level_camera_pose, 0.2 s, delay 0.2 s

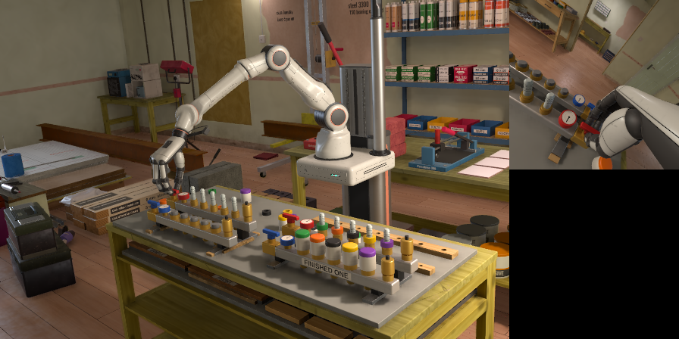R -360 608 2016, 1 100 -6, -71 -4 -70, 13, tips 21 49 176, 35 83 178, 9 83 178, -14 61 80, -31 59 72. Base. Camera 742, -2 27 96, 100 8 0
R410652754501600494429496430013t500500500i500500500m500500500r500500500l500500500 B500500500

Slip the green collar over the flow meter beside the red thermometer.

R410650754501600494429496430023t500495500i499506499m500506499r500499508l501497509
